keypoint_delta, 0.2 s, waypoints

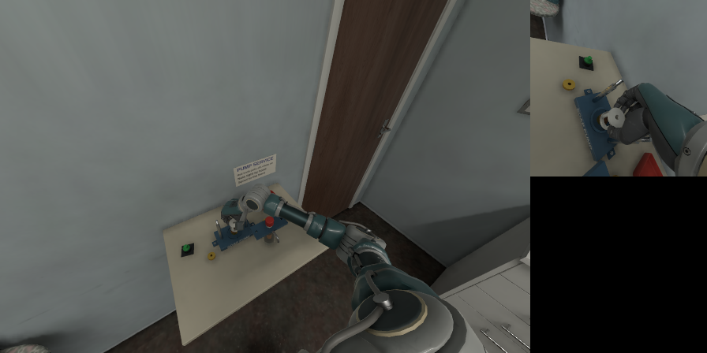R -130 620 425, -1 100 7, -94 -3 34, 34, tips 15 19 124, 21 70 126, 4 68 125, -12 63 122, -28 65 109. Base. Camera 1622, 0 66 76, 100 0 0

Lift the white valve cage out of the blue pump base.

R517502468486499504514500494t501507499i500495499m501499500r500500500l500500500 B500500500
